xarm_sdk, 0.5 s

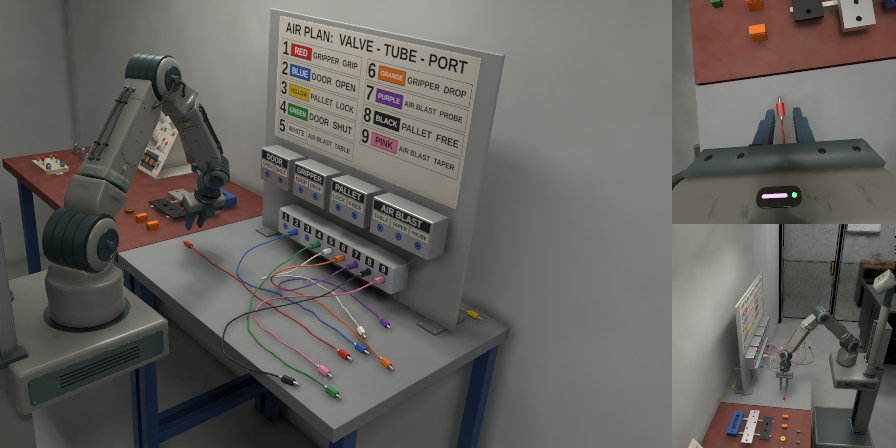R 520 306 928, 3 50 -87, 100 -8 -1, 26. Base. Camera -425 -1118 1686, 67 62 -40, 70 -71 8
arm.set_servo_cartesian([519.5, 306.0, 927.9, -179.4, -30.1, 85.0])
arm.set_gripper_position(198)
base.move(0.0, 0.0, 0.0)

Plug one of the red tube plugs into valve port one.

arm.set_servo_cartesian([511.5, 318.6, 906.8, -179.4, -30.1, 86.7])
